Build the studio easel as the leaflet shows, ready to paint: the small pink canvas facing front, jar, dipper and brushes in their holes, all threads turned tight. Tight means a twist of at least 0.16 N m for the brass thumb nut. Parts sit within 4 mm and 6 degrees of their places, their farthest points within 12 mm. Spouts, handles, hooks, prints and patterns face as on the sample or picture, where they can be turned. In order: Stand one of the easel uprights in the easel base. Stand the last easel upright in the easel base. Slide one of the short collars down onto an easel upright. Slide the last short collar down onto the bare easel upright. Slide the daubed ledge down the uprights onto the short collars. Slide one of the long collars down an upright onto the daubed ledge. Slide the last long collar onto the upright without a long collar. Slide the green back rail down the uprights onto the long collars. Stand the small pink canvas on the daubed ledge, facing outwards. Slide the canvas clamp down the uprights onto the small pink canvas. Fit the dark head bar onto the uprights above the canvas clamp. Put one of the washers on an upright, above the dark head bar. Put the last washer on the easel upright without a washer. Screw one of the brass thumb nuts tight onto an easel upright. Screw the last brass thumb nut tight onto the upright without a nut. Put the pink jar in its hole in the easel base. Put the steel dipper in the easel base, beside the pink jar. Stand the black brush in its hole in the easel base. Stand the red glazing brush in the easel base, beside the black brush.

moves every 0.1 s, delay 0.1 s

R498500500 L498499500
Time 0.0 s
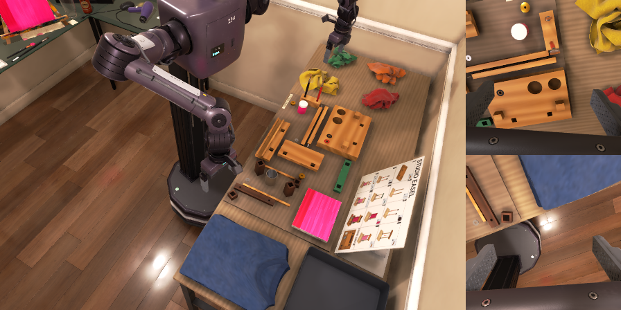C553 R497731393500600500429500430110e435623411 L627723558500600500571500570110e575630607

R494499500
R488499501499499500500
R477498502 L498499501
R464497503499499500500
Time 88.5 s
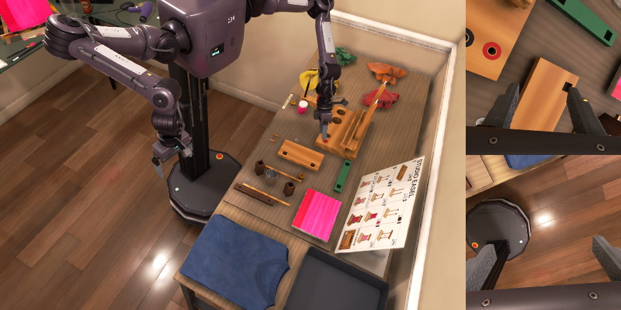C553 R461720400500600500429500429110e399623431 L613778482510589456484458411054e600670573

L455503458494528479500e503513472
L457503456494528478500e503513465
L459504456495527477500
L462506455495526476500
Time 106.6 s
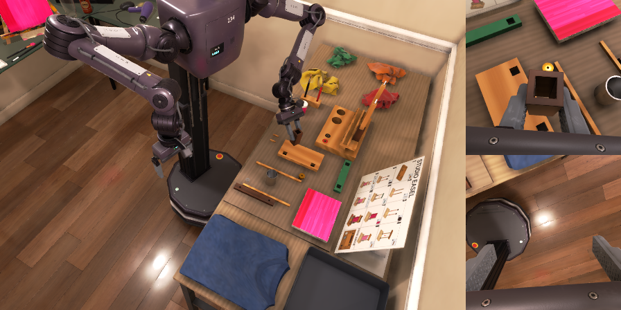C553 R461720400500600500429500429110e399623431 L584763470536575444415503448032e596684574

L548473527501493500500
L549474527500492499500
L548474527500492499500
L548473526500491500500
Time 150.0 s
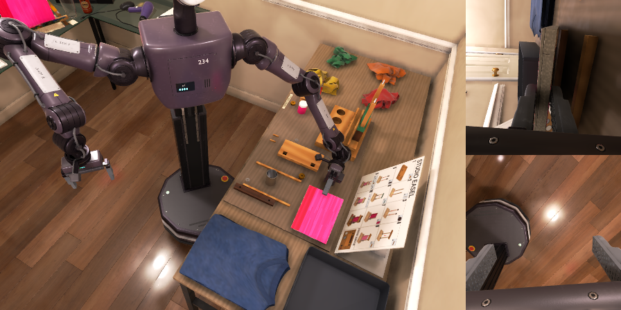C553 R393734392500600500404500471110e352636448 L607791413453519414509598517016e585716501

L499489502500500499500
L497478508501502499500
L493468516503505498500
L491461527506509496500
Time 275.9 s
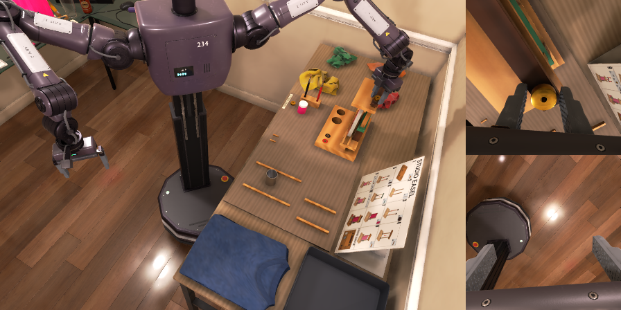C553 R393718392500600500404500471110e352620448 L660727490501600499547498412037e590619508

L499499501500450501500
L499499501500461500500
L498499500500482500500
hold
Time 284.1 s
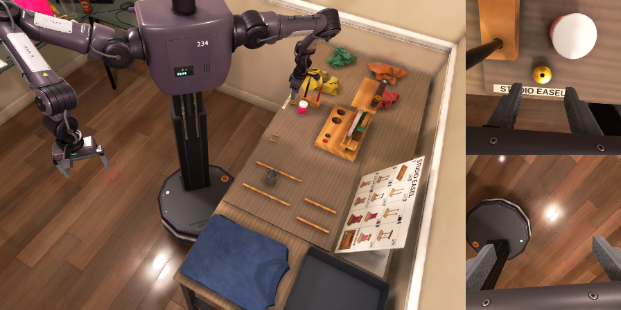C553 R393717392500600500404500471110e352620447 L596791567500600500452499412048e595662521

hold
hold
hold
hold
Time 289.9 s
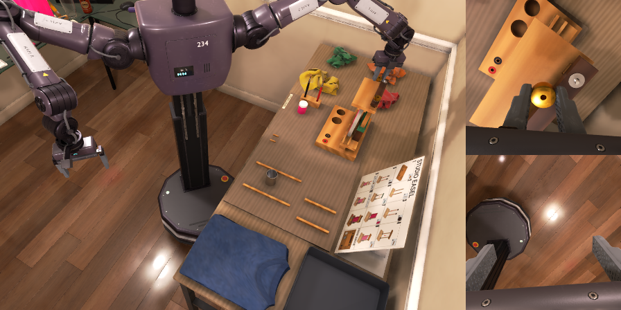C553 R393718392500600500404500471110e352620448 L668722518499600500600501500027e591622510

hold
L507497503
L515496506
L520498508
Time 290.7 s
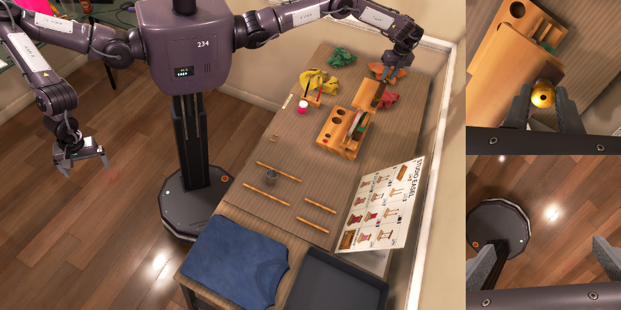C553 R393717392500600500404500471110e352620448 L678723520499600500600501500027e596633509

hold
hold
hold
L499500501
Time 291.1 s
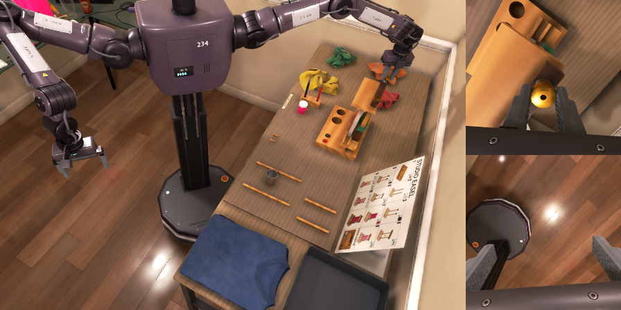C553 R393718392500600500404500471110e352620448 L678723520500600500600500500027e596633509

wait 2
L498498501
hold
L498499501
L498501501
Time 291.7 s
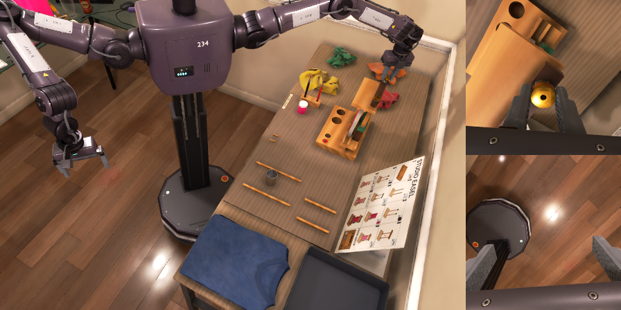C553 R393718392500600500404500471110e352620448 L678723520500600500600500500027e596634509

L498502501
L498503501
L498502501
L498501501
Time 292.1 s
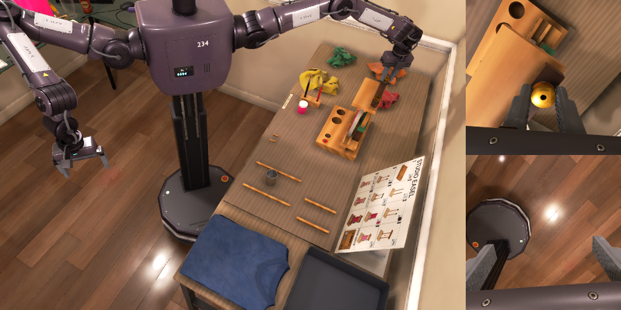C553 R393718392500600500404500471110e352620448 L678725521500600500600500500027e596634509

hold
hold
hold
L499501501500522500500
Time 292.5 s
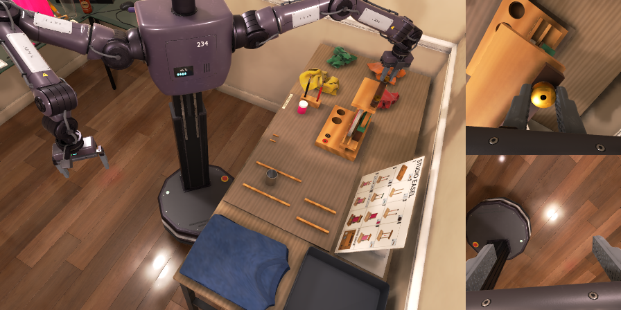C553 R393718392500600500404500471110e352620448 L678725521500600500600500500027e596635509

L499501501500545500500
L499501501500554500500
L498501501500555500500
L498501501500554500500
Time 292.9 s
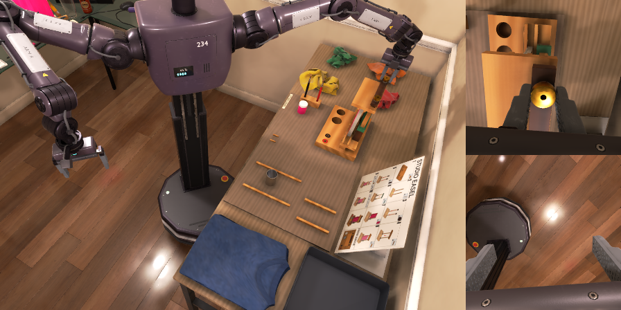C553 R393718392500600500404500471110e352620448 L678725521499600500580501439027e596634508

L499501501499554500500
L499501501499555500500
L498501501500555500500
L498501501499555500500e503513501
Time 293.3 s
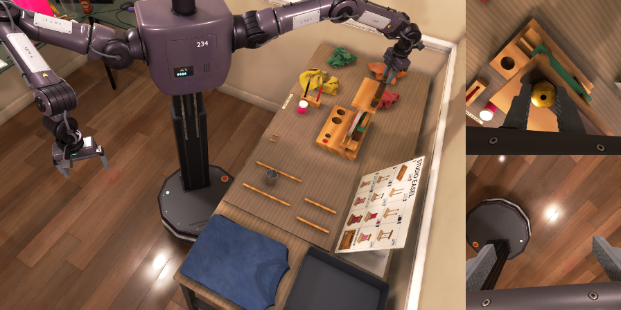C553 R393718392500600500404500471110e352620448 L678725521499600500509501400027e597636507

L499501501499555500500
L498501501499554500500
L498501501499554500500
L498501501500555500500
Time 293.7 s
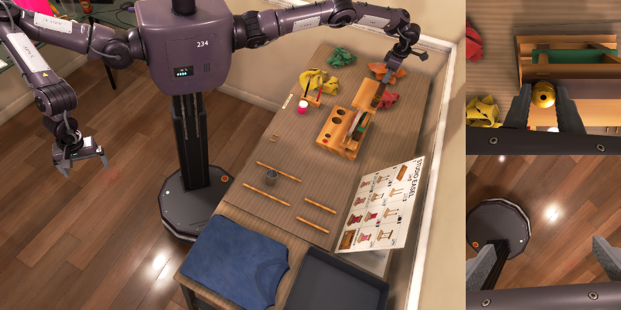C553 R393718392500600500404500471110e352620448 L678725521500600500433500426027e598641508

L498501501500555500500
L499501501499554500500
L499501501499554500500
L498501501500555500500
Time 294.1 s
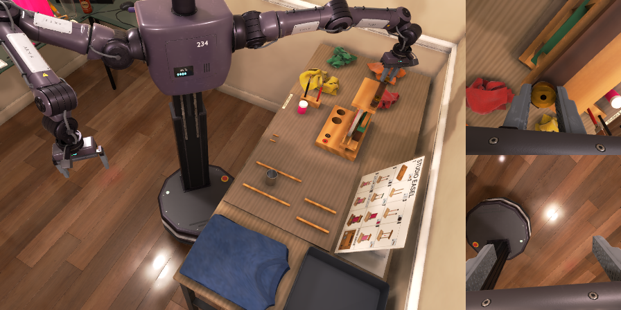C553 R393718392500600500404500471110e352620447 L678725520500600500400500499027e598648511

L498501501500555500500
L499501501499554500500
L499502501499554500500
L499501501500555500500
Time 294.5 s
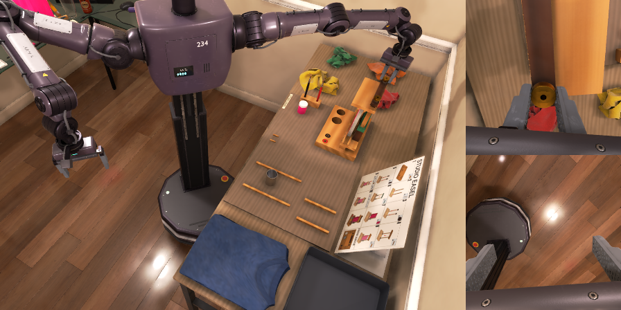C553 R393718392500600500404500471110e352620447 L678725521499600500431499573027e598653513

L499501501500551500500
L499501501499531500500
L499501502500511500500
hold
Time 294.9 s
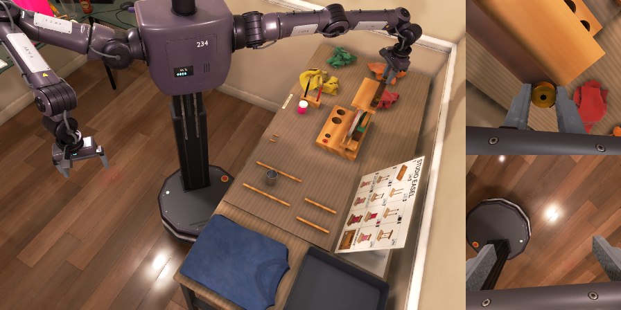C553 R393718392500600500404500471110e352620447 L678725521499600500483500599027e598654514

hold
L499499501
hold
hold
hold
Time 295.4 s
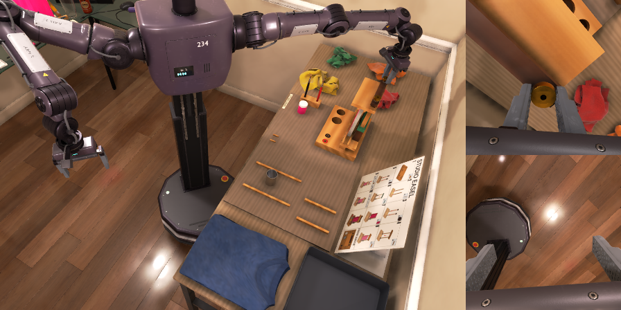C553 R393718392500600500404500471110e352620447 L678725521499600500484499599027e598654514

L498498501
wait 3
L498498500500500500510
hold
hold
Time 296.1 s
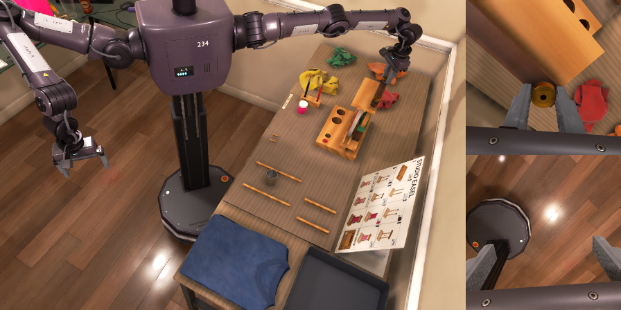C553 R393718392500600500404500471110e352620448 L678725521499600500484500599027e598654514

L498499501
L498499501
L498500501500486500500e501495497
L498501501500464499500
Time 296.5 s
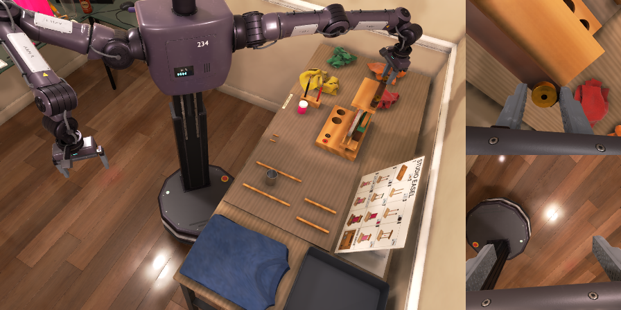C553 R393718392500600500404500471110e352620448 L678725521499600500484499599037e598654514

L498501501500451499500
L498500501500448500500
L498499501500447500500e501487493
L498498500500447500500
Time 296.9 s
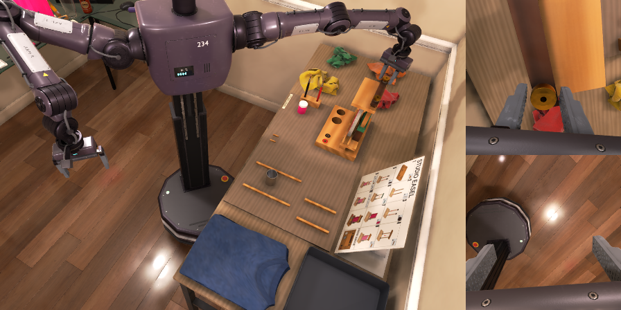C553 R393718392500600500404500471110e352620448 L678726521499600500427499568037e598651512

L498498500500448500500
L499498501500448499500
L499498501501447499500
L498499501501447500500
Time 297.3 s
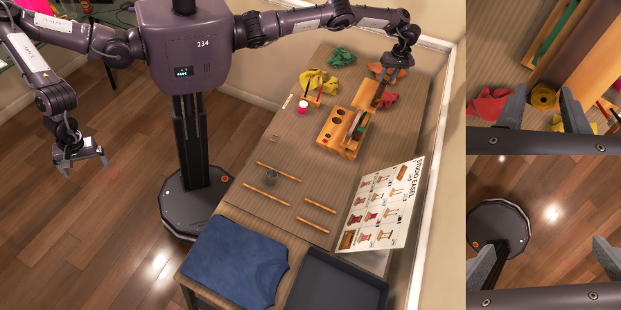C553 R393718392500600500404500471110e352620447 L678726521500600500400500494037e598644509

L498499501500448500500
L498499501500448500500
L499498501500448500500
L499499501501448500500
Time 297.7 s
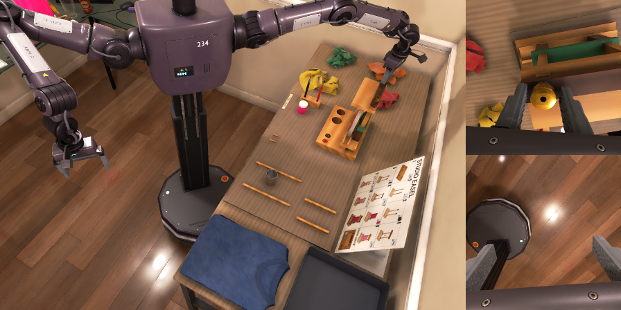C553 R393718392500600500404500471110e352620448 L678726521499600500436499423037e597638507

L499499500501448499500
L498499500501447499500
L498498501500447500500
L498498501500448500500
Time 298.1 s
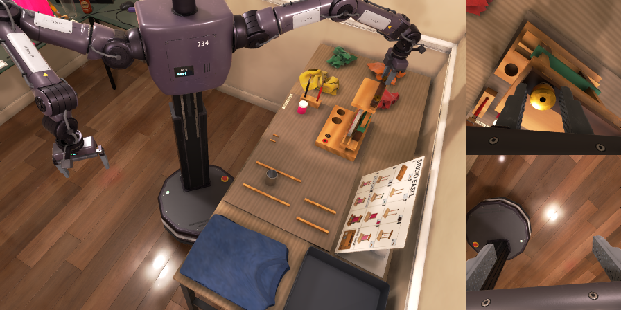C553 R393718392500600500404500471110e352620447 L678726521500600500512500401037e596634507

L499499501501448500500
L499499501501448500500
L498499501500448500500
L498499501500448500500
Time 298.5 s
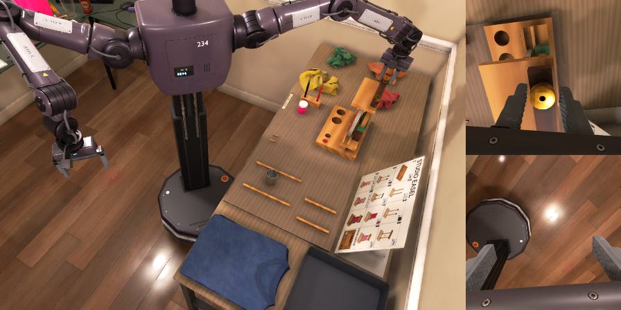C553 R393718392500600500404500471110e352620448 L678726521499600500580501440037e596635509

L498499501501448500500
L498499501501448500500
L498499501500447500500e501505500
L498499501500448500463
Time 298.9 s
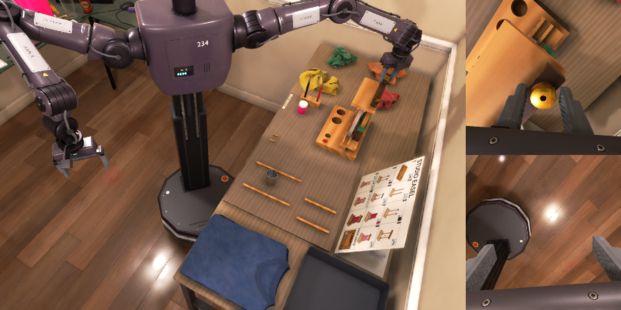C553 R393718392500600500404500471110e352620448 L678726520500600500599500517037e597639509

L498498501500448500500
L498499501500448500500
L498499501501461500500
L498499501501483500500
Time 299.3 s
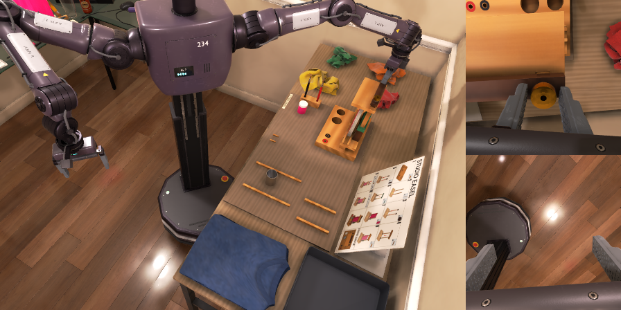C553 R393718392500600500404500471110e352620448 L678726521500600500556500583028e598642509

hold
hold
hold
hold
L497499501
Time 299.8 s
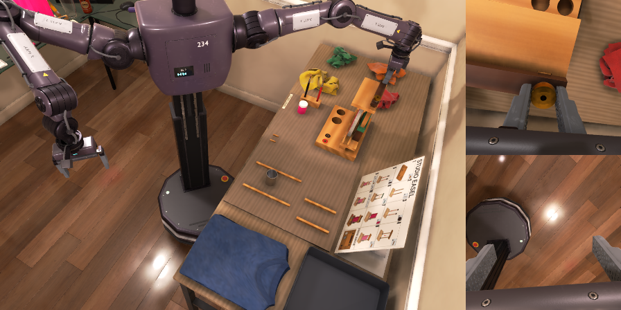C553 R393718392500600500404500471110e352620448 L678726521499600500543500590027e598642508

L497498501
hold
L498498501500500500500
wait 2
L497498501500514500500
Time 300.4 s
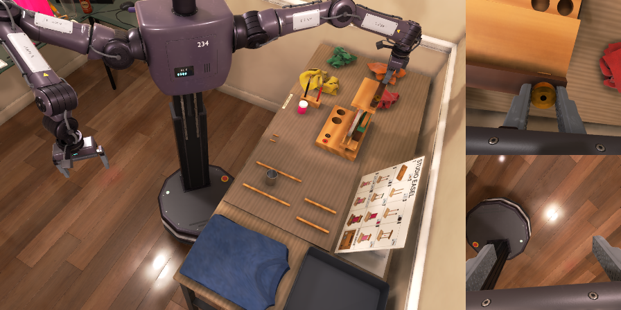C553 R393718392500600500404500471110e352620448 L678726521499600500543500590027e598642509

L497499501500536500500
L498499501500549500500
L498498501500553500500
L498498501500553500500
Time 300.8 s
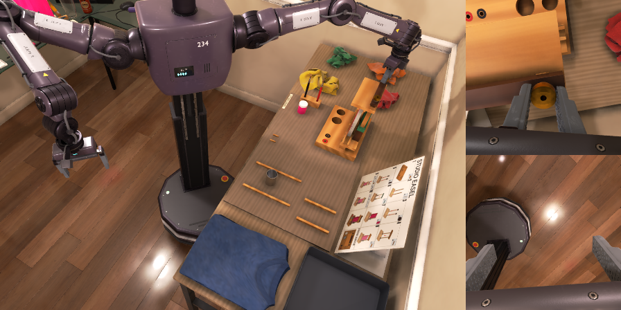C553 R393718392500600500404500471110e352620448 L678726521499600500579500562027e597640509

L498499501500552500500
L498499501499553500500
L498499501499553500500
L498499501500552500500
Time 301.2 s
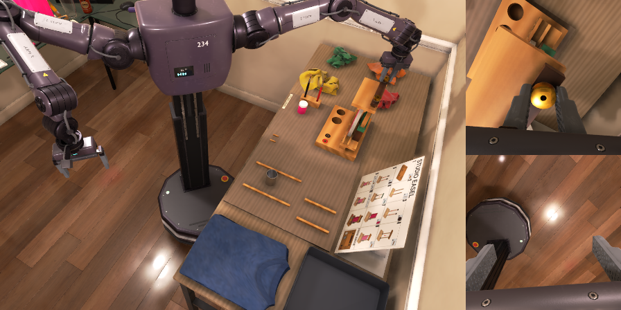C553 R393718392500600500404500471110e352620448 L678726521499600500599501485027e596636509

L498499501500553500500
L498499501500553500500
L498499501500552500500
L499499501499552500500
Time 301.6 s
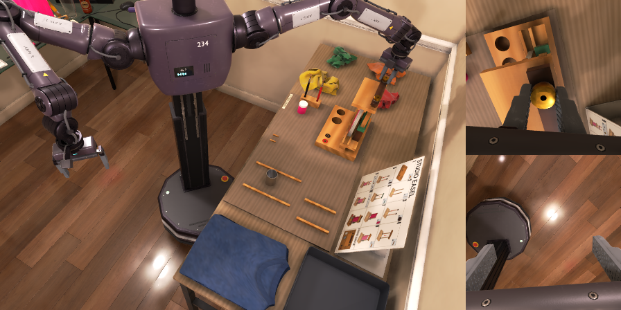C553 R393718392500600500404500471110e352620448 L677726521500600500556501417027e596634508

L499499501499553500500
L498499501500553500500
L498499500500552500500
L498499500499552500500
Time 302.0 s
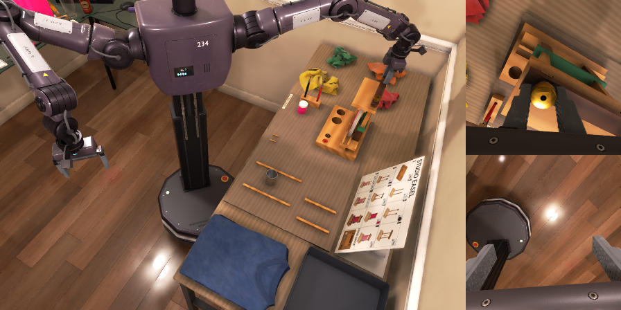C553 R393718392500600500404500471110e352620448 L677726521500600500479500402027e596634507

L499499500499553500500
L499499501499553500500
L498499501499553500500
L498499500500552500500e502518505
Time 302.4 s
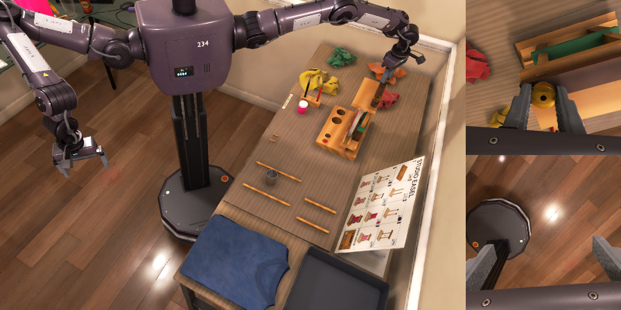C553 R393718392500600500404500471110e352620448 L678726521500600500414500448027e597638507

L498499500500553501500
L498499500499553501500
L497499500499552500500
L497499501500552500500
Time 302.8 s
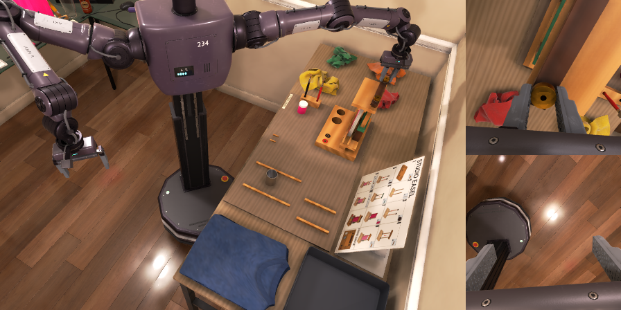C553 R393718392500600500404500471110e352620448 L678726521500600500404500527027e598646510

L497499500500553500500
L497499501500539501500
L497499501500517501500
hold
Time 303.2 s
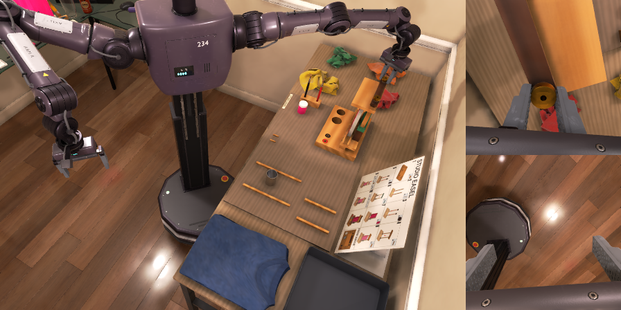C553 R393718392500600500404500471110e352620448 L678726521500600500446500584027e598652513

hold
hold
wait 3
L497499500500500500510
hold
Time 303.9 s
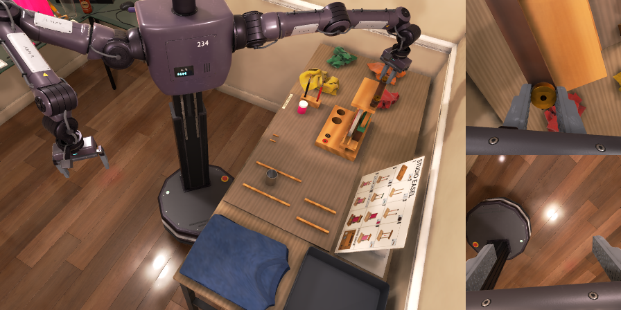C553 R393718392500600500404500471110e352620448 L677726521500600500448500586027e598652513

hold
hold
L498499501
hold
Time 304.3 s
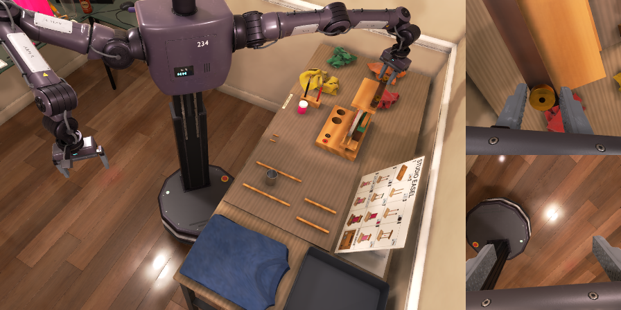C553 R393718392500600500404500471110e352620447 L677726521500600500448500586037e598652513

L498498501500495500500
L498498501500475500500
L498499500500457500500
L499499500500450500500
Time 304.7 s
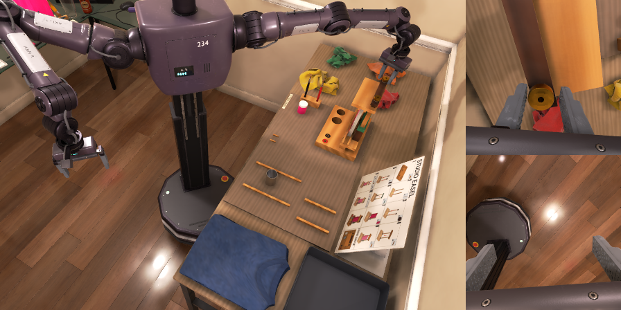C553 R393718392500600500404500471110e352620448 L677726521499600500428499569037e598651513

L498498501500448500500e501481490
L498498501500447499500
L498498500501448499500
L498499501501448500500
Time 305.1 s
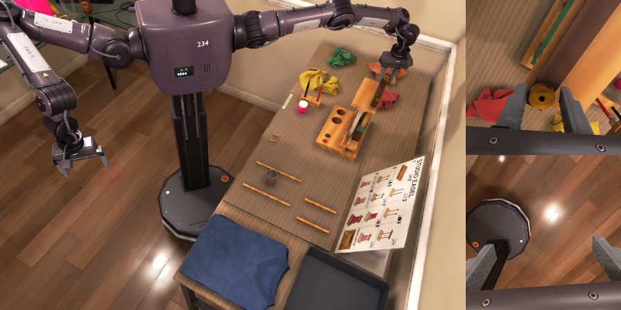C553 R393718392500600500404500471110e352620448 L677726521500600500400500497037e598644509

L499498501500448500500
L499499501500448500500
L499499501501448500500
L499499501501449499500
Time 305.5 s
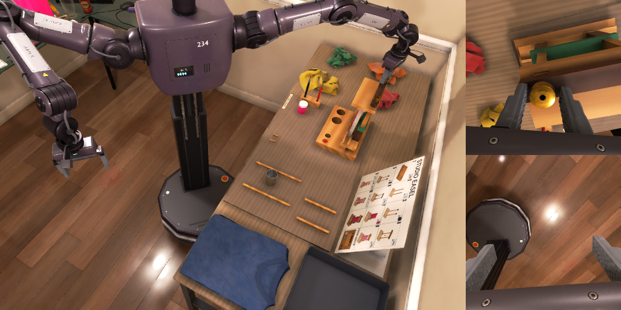C553 R393718392500600500404500471110e352620448 L677726521499600500433499425037e597638507

L498498500500449499500
L498498500500448500500
L499498501501448500500
L499499502501449500500
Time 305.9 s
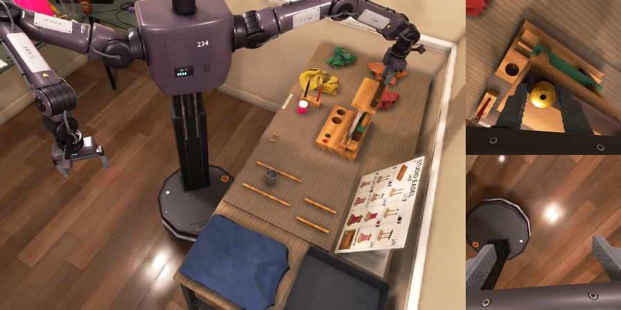C553 R393718392500600500404500471110e352620448 L677726521499600500507500400037e596634507

L498499501500448500500
L498499501500448500500
L498499501501448500500
L498499501501448500500
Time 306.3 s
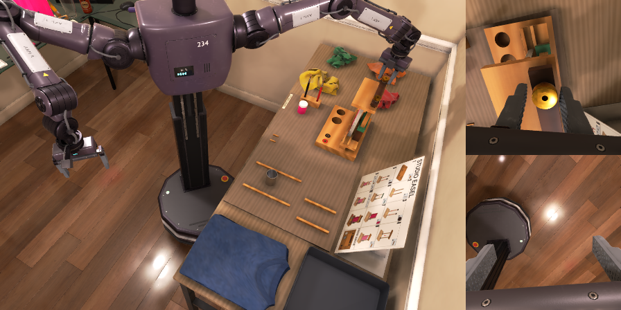C553 R393718392500600500404500471110e352620448 L677726521499600500577500436037e596634509

L499499501501448500500
L499499501500448500500
L498499501500449500500e501505501
L498499501501449500500
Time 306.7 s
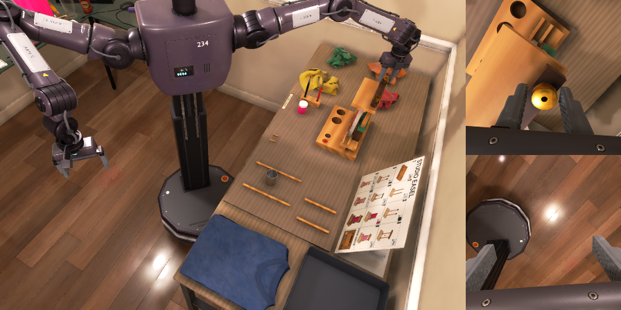C553 R393718392500600500404500471110e352620448 L677726521499600500599501511037e596637510

L498498501501448500463
L498499501500448500500
L498499501500453500500
L498499501500473500500
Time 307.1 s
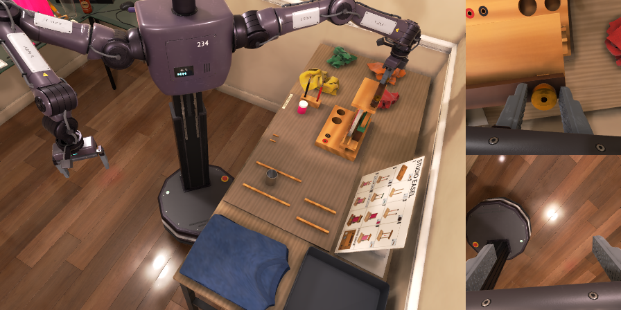C553 R393718392500600500404500471110e352620448 L677726521499600500562500578029e597640510

L498499501500492500500
hold
hold
L498499500500522500500
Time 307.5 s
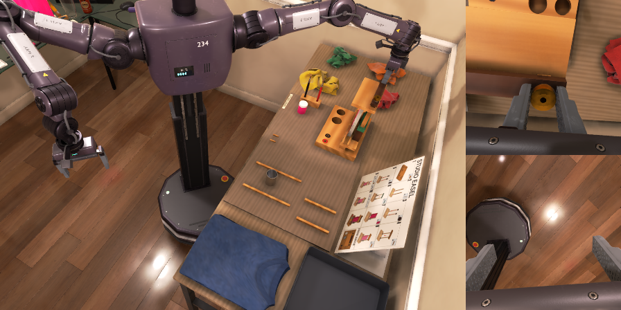C553 R393718392500600500404500471110e352620448 L677726521499600500549500587027e598642509

L498499500500545500500
L498499501500552500500
L498499501500552500500
L498499501499552500500
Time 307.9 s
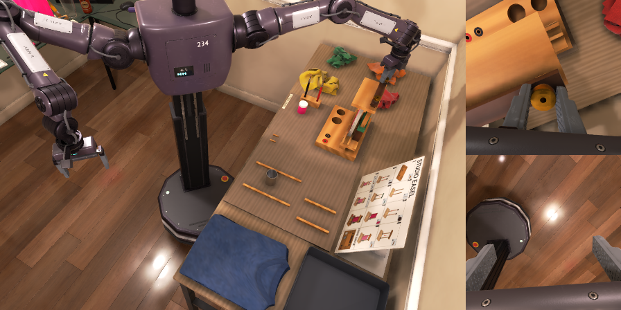C553 R393718392500600500404500471110e352620448 L677726521499600501591500540027e597639510

L498499500499552500500
L498499500499552500500
L498499501500552500500
L498499501500552500500
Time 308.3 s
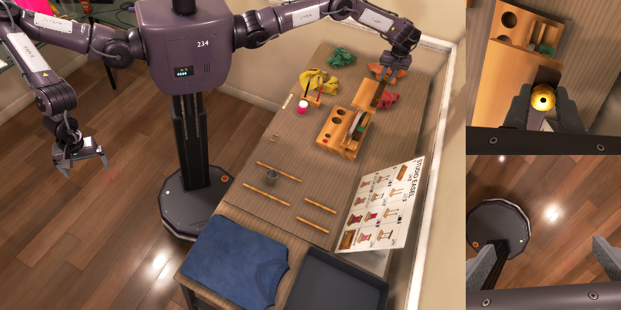C553 R393718392500600500404500471110e352620448 L677726521500600500593501462027e596635509

L498499500499551500500
L498499500499552500500
L499499501499552500500
L499499501499551500500
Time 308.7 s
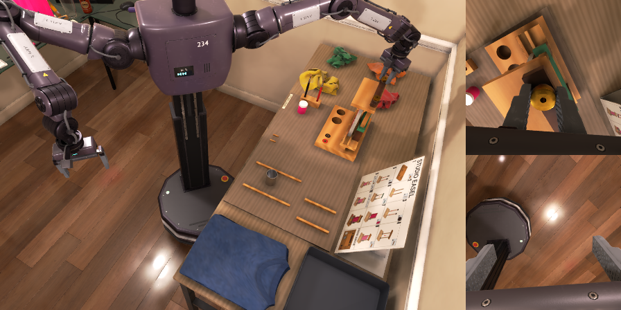C553 R393718392500600500404500471110e352620448 L677726521500600500537501407027e596633508

L499499500499552500500
L498499500499552500500
L498499500499551500500
L499499500499551500500e503513500
